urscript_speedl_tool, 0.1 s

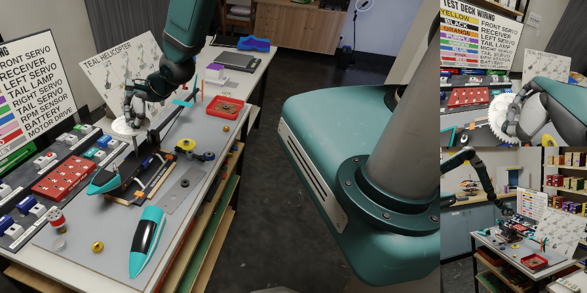R -222 402 580, -35 91 -21, -52 0 85, 10, tips 18 29 107, 18 63 108, 7 45 63. Base. Camera 604, 3 63 78, 100 -5 0

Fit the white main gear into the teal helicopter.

speedl(in_tool([-0.023, 0.004, 0.041, 0.00, 0.00, 0.00]), a=5)
rq_move(255)
set_thumb([0.000, 0.000, 0.000])
set_index([0.000, 0.000, 0.000])
set_middle([0.000, 0.000, 0.000])
set_base([0.000, 0.000, 0.00])
